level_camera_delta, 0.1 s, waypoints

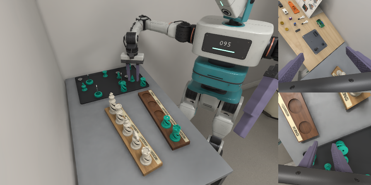R -45 582 882, 0 100 -1, -99 0 15, 42. L 256 286 199, -42 82 -38, -91 -40 14, 128. Camera 1506, -1 62 79, 100 1 0

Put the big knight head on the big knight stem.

R473501545501494500501 L500500500
